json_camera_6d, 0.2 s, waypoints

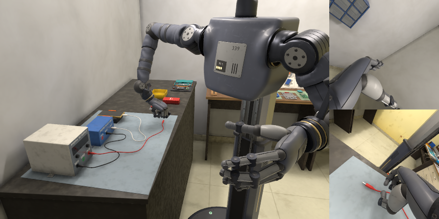R -18 53 1302, 3 89 45, 98 6 -19, 6, tips 17 32 107, 18 62 108, 6 44 74, -10 40 66, -21 39 60. L 119 63 415, -96 -5 28, 27 -53 81, 96, tips 15 12 123, 21 -106 124, 4 -106 125, -13 -107 122, -28 -104 102. Base. Camera 603, -2 -92 -39
{"right": {"position": [-0.018, 0.053, 1.302], "rotation": [0.199, -0.442, 0.875, 0.980, 0.061, -0.192], "gripper": 0.006, "thumb": [0.017, 0.032, 0.107], "index": [0.018, 0.062, 0.108], "middle": [0.006, 0.044, 0.074], "ring": [-0.010, 0.040, 0.066], "little": [-0.021, 0.039, 0.060]}, "left": {"position": [0.119, 0.063, 0.415], "rotation": [-0.111, -0.849, -0.516, 0.266, -0.526, 0.808], "gripper": 0.096, "thumb": [0.015, 0.012, 0.123], "index": [0.021, -0.106, 0.124], "middle": [0.004, -0.106, 0.125], "ring": [-0.013, -0.107, 0.122], "little": [-0.028, -0.104, 0.102]}, "base": [0.000, 0.000, 0.000]}

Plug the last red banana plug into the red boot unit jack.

{"right": {"position": [-0.017, 0.059, 1.308], "rotation": [0.197, -0.441, 0.876, 0.980, 0.060, -0.190], "gripper": 0.006, "thumb": [0.017, 0.032, 0.107], "index": [0.018, 0.062, 0.107], "middle": [0.006, 0.044, 0.074], "ring": [-0.010, 0.040, 0.066], "little": [-0.021, 0.039, 0.059]}, "left": {"position": [0.119, 0.063, 0.415], "rotation": [-0.111, -0.849, -0.517, 0.266, -0.526, 0.808], "gripper": 0.096, "thumb": [0.015, 0.012, 0.123], "index": [0.021, -0.106, 0.124], "middle": [0.004, -0.106, 0.125], "ring": [-0.013, -0.107, 0.122], "little": [-0.028, -0.104, 0.102]}, "base": [0.000, 0.000, 0.000]}
